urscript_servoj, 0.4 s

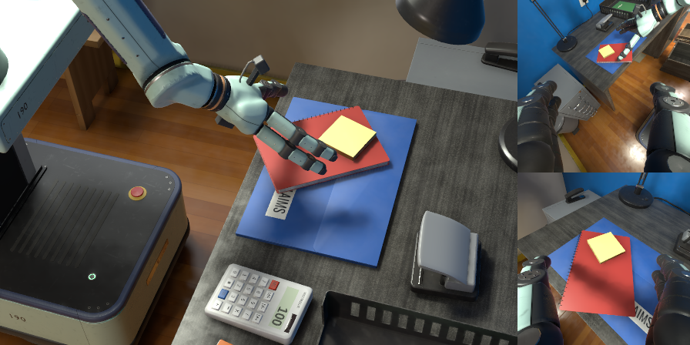R joints -10 43 -10 121 140 34 -107, 672 -70 85, 63 44 -63, 61 -79 6, 152, tips 0 -101 171, 15 99 173, -15 99 173. L joints 3 -12 -12 143 46 27 -33, 461 233 283, 60 -46 -66, -70 -70 -14, 152, tips 0 92 177, 15 -91 178, -15 -91 178. Torso joints 465. Camera 947 -1018 1073, -24 62 -75, 95 31 -4
servoj([-0.1705, 0.7456, -0.1712, 2.1189, 2.4353, 0.5904, -1.8592]) # right
rq_move(0) # right
set_thumb([0.000, -0.101, 0.171]) # right
set_index([0.015, 0.099, 0.173]) # right
set_middle([-0.015, 0.099, 0.173]) # right
servoj([0.0536, -0.2053, -0.2170, 2.5045, 0.8056, 0.4734, -0.5791]) # left
rq_move(0) # left
set_thumb([0.000, 0.092, 0.177]) # left
set_index([0.015, -0.091, 0.178]) # left
set_middle([-0.015, -0.091, 0.178]) # left
set_torso([0.465])

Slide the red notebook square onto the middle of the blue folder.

servoj([-0.1910, 0.8626, -0.1870, 2.0224, 2.4500, 0.6244, -1.8657]) # right
set_thumb([0.000, -0.101, 0.172]) # right
servoj([0.0536, -0.2048, -0.2176, 2.5041, 0.8056, 0.4740, -0.5799]) # left
